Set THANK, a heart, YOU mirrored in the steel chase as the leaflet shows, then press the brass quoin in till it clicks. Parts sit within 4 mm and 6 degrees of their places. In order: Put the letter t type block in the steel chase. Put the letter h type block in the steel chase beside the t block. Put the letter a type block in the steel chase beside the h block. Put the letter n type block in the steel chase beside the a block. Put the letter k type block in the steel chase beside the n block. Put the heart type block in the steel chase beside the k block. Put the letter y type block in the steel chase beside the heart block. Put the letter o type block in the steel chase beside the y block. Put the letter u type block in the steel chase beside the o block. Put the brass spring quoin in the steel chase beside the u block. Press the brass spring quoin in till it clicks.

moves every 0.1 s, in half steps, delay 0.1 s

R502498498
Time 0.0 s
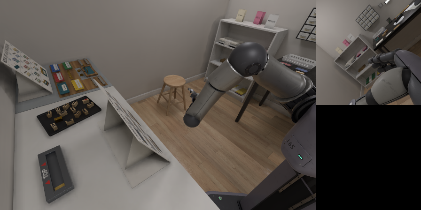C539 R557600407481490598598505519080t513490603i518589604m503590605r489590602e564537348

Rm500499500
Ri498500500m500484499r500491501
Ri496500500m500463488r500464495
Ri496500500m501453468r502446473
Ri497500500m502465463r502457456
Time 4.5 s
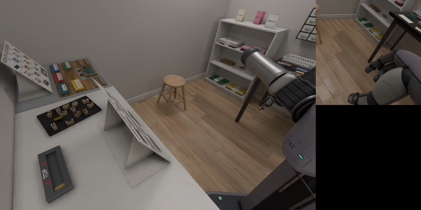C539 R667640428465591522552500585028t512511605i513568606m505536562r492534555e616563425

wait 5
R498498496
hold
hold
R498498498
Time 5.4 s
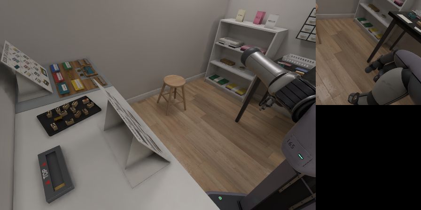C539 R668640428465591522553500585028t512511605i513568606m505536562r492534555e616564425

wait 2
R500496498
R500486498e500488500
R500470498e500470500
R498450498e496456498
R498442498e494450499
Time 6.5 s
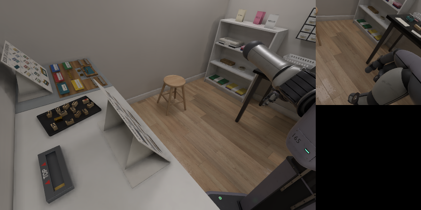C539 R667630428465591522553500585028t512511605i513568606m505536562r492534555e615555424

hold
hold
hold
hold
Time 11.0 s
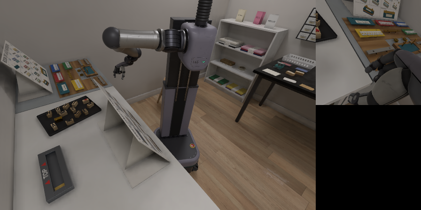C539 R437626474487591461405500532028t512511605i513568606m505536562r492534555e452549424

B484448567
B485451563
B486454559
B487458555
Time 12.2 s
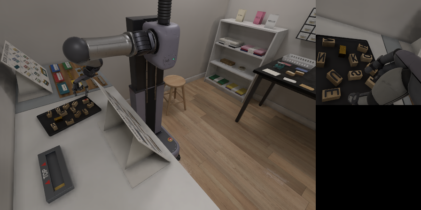C539 R398626422504591459401500489028t512511605i513568606m505536562r492534555e432549384

B497492511
hold
hold
hold
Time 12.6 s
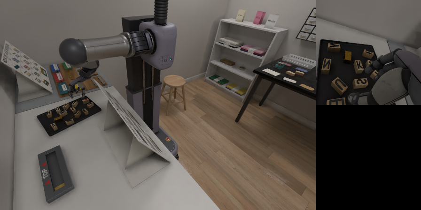C539 R396626417506591460401500485028t512511605i513568606m505536562r492534555e431549380

hold
hold
hold
E491501
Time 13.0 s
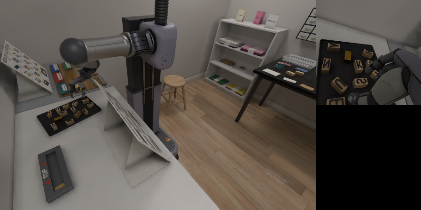C539 R396626418506591460401500485028t512511605i513568606m505536562r492534555e432549381

E469502
E438504
E404506
E375507
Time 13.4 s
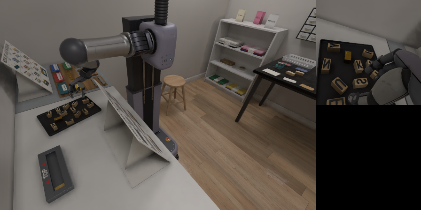C539 R396626418506591459401500485028t512511605i513568606m505536562r492534555e432549381

E353509
E341509
E339510
E347509
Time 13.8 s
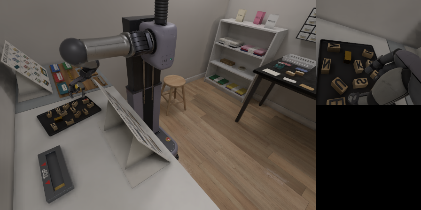C539 R396626418506591459401500485028t512511605i513568606m505536562r492534555e432549381

E366508
E394507
E428505
hold
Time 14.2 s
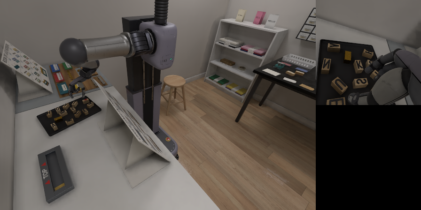C539 R396626418506591459401500485028t512511605i513568606m505536562r492534555e432549381

hold
hold
hold
hold
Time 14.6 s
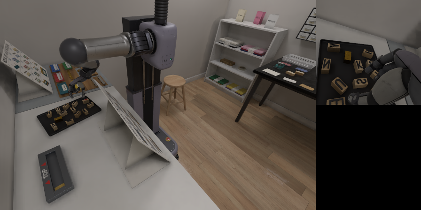C539 R396626418506591459401500485028t512511605i513568606m505536562r492534555e432549381

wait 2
R492500503501508501500
R477502503500516503500
R459506505501526504500
R445508505503536506500
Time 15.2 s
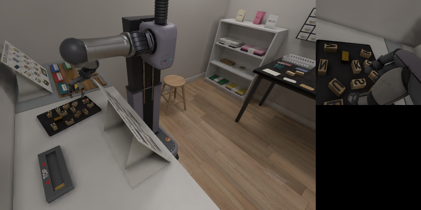C539 R394626418503591460401499490028t512511605i513568606m505536562r492534555e432549380

R434510508503544506500
R428510508504550507500
R429512509504552507500
R432512509504554507500
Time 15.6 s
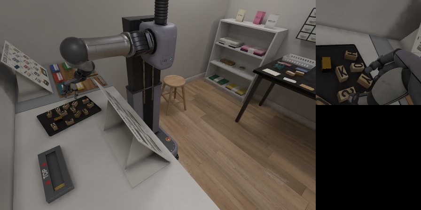C539 R383628419492592462401497512028t512511605i513568606m505536562r492534555e433548380

R438512509504554504500
R444510509504554504500
R452510509504554504500
R459512510504554504500
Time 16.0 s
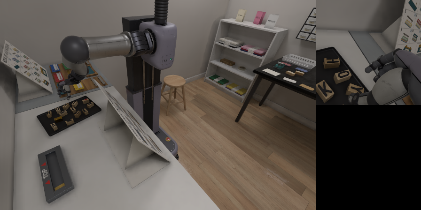C539 R373630421480592467408494539028t513511605i513568606m505536562r492534555e434547379

R470512510503554503500
R479512510504554501500
R487512510503554500500
R494512511501554501500
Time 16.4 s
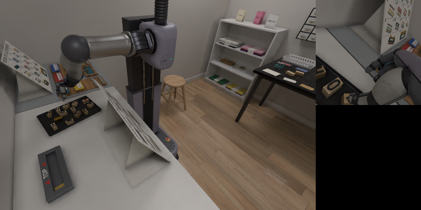C539 R368632423471593476423492563028t513511605i513568606m505536562r492534555e435546378

R504512513500554500500
R511512514500554500500
R520512514497552500500
R528512514497552500500
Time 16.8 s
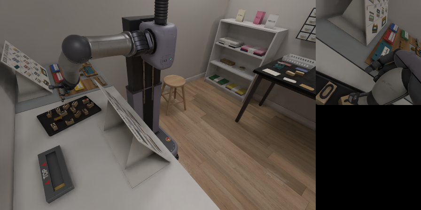C539 R367634425466593486443492582028t512511605i513568606m505536562r492534555e437546377

R536514515494552500500
R543512517493554501500
R548514516492554500500
R551512516492552503500
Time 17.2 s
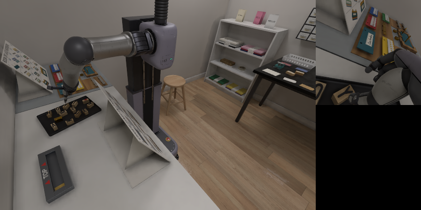C539 R372636428462592493468494595028t513511605i513568606m505536562r492534555e439546375

R551512516492548503500
R548510514492544503500
R540508511493536501500
R531506508496526501500
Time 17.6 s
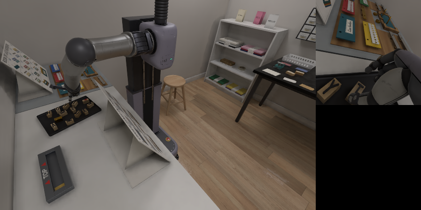C539 R379638430460592498493498600028t512511605i513568606m505536562r492534555e441547374

hold
R510500504499508501500
hold
hold
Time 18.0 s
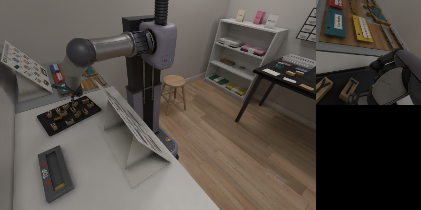C539 R382639431459591501502500600028t513511605i513568606m505536562r492534555e441547373

hold
R490514502
R480530500
R475542500
R479542502
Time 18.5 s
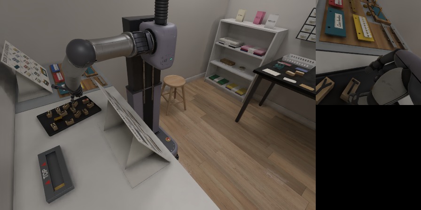C539 R381641431459591501502500600028t513511605i513568606m505536562r492534555e440548374

R487534502
R496526501500500500500t500505500i500495500
R501516501t500509500i500491500
R503510500t500506499i500495499
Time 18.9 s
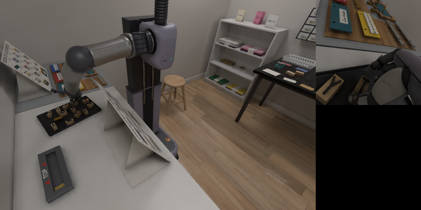C539 R378647431459591501502500600027t513512605i513567606m505536562r492534555e438554375

Rt500503500i500496500
Rt500504499i500495499
Rt500509498i501490498m500500498r500500498
Rt501514497i502485497m500500497
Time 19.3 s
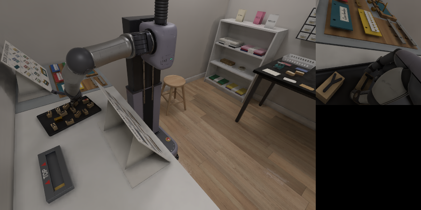C539 R378648431459591501502500600020t513516605i512562606m505536562r492534555e438555375

Ri502486497r500500497
Rm500500497
R500496500r500500498
R500484500m500500497r500500498
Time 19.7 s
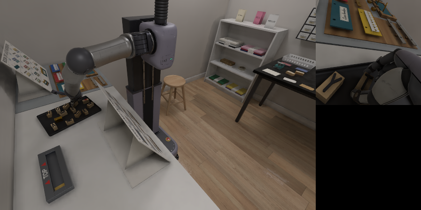C539 R378648431459591501502500600019t513517604i513561605m505537559r492534552e438555375

R501466499
R501448496m500500497r500500498
R501438490500496500500
R495440473501486501500m500500498r500500498
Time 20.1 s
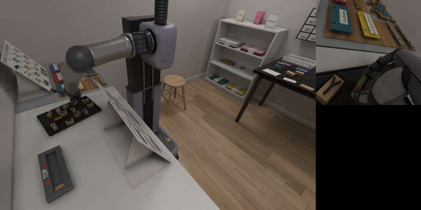C539 R378645431459591501502500600019t513517604i513560605m505537556r492534550e438552375

R488446455503474503500
R484462434504462504500
R481478420504454504500m500501499r500501499
R481490411504450504500
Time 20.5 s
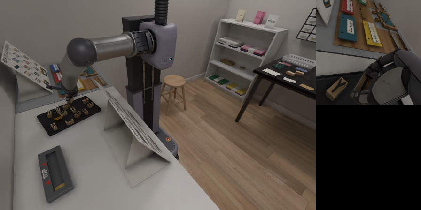C539 R376637425459591497492499600019t513517604i513560605m505537554r492534548e443546373

R479494407503448506500
R479496407503446506500
R481496408500446506500r500501499
R485498410501444504500
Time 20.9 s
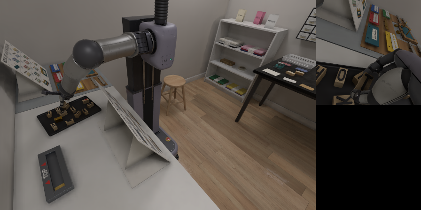C539 R373635411458590488466496594019t513517604i513560605m505538553r492535548e449547369

R485498410500444506500
R489498411500444506500
R491498412500446506500e515508493
R495496414500446506500e520508491
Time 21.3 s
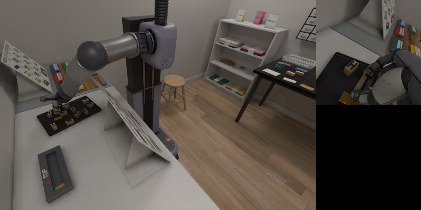C539 R370635397461589477440495580019t513517604i513560605m505538553r492536547e452547368

R499498415500446506500
R503498419500444506500
R508498421501444504500
R512498422500444503500
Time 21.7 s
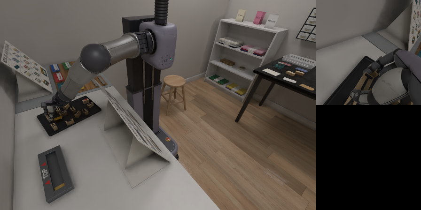C539 R370635384467588467420492560019t513517604i513560605m505538553r492536547e455549367

R515498425500446503500
R518498428499446501500
R520498433499446499500
R523498436500444497500
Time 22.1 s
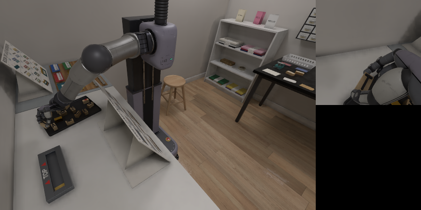C539 R372635372476588459407491535019t513517604i513560605m505538553r492536547e456549366

R526500439500446494500
R529500442503446491500e486494506
R532500444504446490500
R533498449504446490500
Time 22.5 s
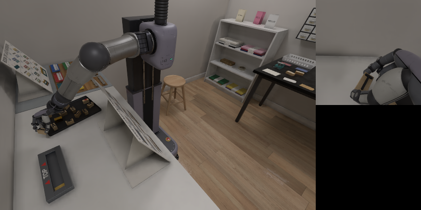C539 R376635362491589454400493507019t513517604i513560605m505538553r492536547e454548367

R536500449504446487500
R538502450506446489500
R538504450507446487500
R539506451508448489500
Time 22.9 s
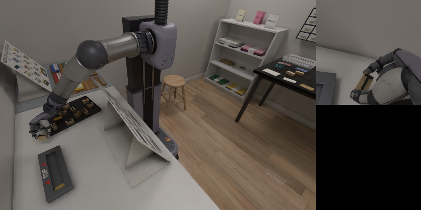C539 R381636354509590457402499478019t513517604i513560605m505538553r492536547e452546368

R541508453510448487500
R541508456510450490500
R541508459510452490500
R534506466507460493500
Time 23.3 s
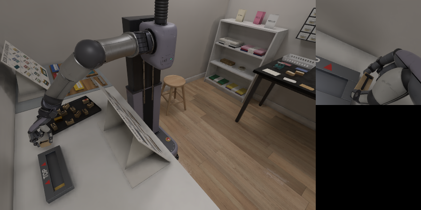C539 R387637347525590466412507453019t513517604i513560605m505538553r492536547e450546369

R527506473506470494500
R517510483503480497500
R510516490
R506516497
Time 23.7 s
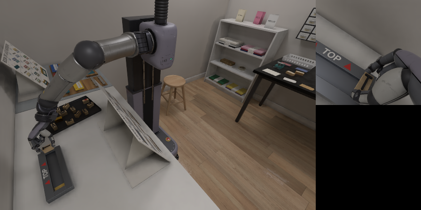C539 R392638342534591474423512438019t513517604i513560605m505538553r492536547e449547369

hold
hold
hold
hold
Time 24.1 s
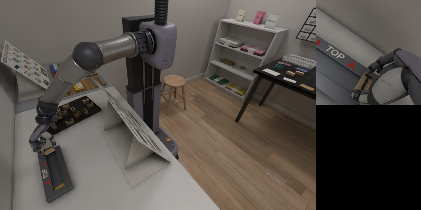C539 R393641342535590475424512436019t513517604i513560605m505538553r492536547e448548370

hold
R501500496501500501500
R501502493
R501504490
R501506493501500501500
R501508496
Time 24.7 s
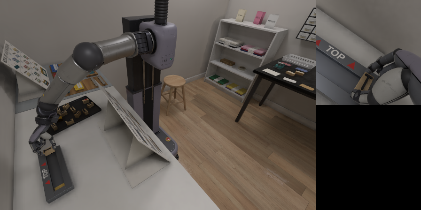C539 R392641341534591476424512436019t513517604i513560605m505538553r492536547e448549370

R503510500
R501512501
R500512500499500501500
R500512500496500504500
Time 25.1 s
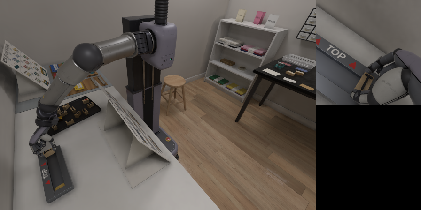C539 R392643340534591476424512436019t513517604i513560605m505538553r492536547e447550370

R501512501492500511500
R503510506489500514500
R504510510487500516500
R502506510490500513500
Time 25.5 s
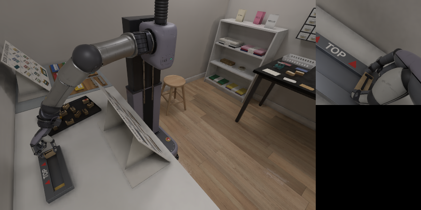C539 R392645340530591473423507436019t513517604i513560605m505538553r492536547e446551370

R501504507
hold
hold
hold
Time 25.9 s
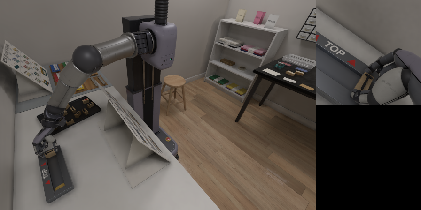C539 R392646341526592469423500436019t513517604i513560605m505538553r492536547e446551370

hold
R500502503t501507499i500493499
Rt500501500i500499500
R501500501t500499500i500501500
R501496501t499497500i500503500
